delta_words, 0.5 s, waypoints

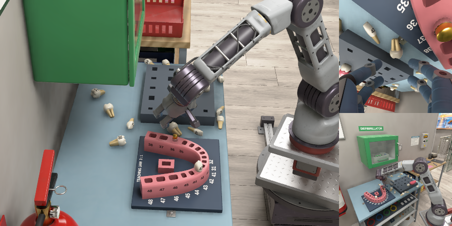R 35 1019 1346, -15 82 56, -82 21 -54, 47, tips 19 -32 147, 18 32 147, -18 32 146, -18 -32 146. Base. Camera 1100, 2 60 80, 100 -3 0

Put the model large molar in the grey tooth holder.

R left 6 down 36 away 16 tipaway 1 ccw 10 tipright 1 close 1t500501499i500499500m500500500r500500500 B500500500
